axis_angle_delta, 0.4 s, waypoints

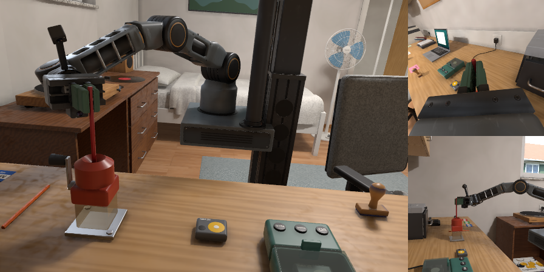R 283 653 245, -66 75 -1, 75 66 0, 6. Camera 72 1139 371, 3 -94 -34, -100 -5 6

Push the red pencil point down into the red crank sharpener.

position: -0.2 0.3 -1.3; rotation: -0.85 -0.52 -0.01 1.0; gripper: 0.0
